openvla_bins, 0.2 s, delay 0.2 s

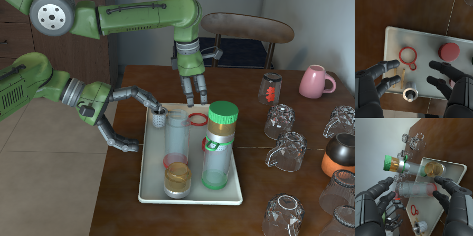R -77 14 859, 89 41 21, -45 87 20, 86, tips 18 -51 147, 18 51 147, -18 51 147, -18 -51 147. L 48 -56 1089, 13 82 56, 14 55 -82, 57, tips 18 37 136, 18 -36 136, -18 -36 136, -18 36 136. Base. Camera 656, 4 -83 -56

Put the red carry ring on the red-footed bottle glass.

124 130 142 60 113 108 175 128 128 128 128 128 128 128 128 128 128 128 128 131 137 140 127 117 133 115 128 128 128 128 128 128 128 128 128 128 128 128 128 128 128
